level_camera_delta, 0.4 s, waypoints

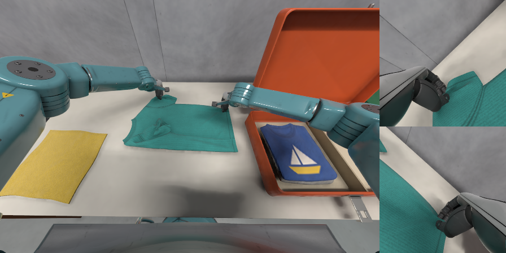R 173 477 446, 0 100 4, 11 -4 99, 2, tips 16 42 121, 21 58 124, 4 60 123. L -163 477 538, -1 100 3, -1 3 -100, 3, tips 16 -42 120, 20 -58 123, 5 -62 124. Base. Head 0 54. Camera 491, 0 81 58, 100 0 0

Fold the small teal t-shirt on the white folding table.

R500501498500500500510t499491503i500504501m500501501 L500500497500500500516t498514505i501496502m499499502 B500500500 E499500
